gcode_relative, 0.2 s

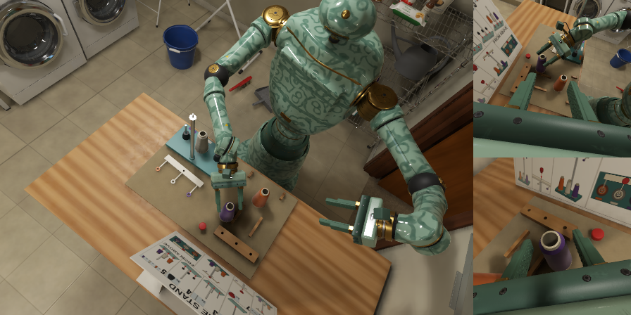R 643 143 100, 47 67 -57, 82 -57 0, 62. L 533 355 338, 28 -77 -57, -94 -34 0, 50. Base. Camera 919 269 994, -42 -24 -88, -71 69 15

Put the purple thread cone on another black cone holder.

T1 G91 G1 X2.2 Y3.5 Z-15.2 A0.0 B0.0 C-0.2 S62.4
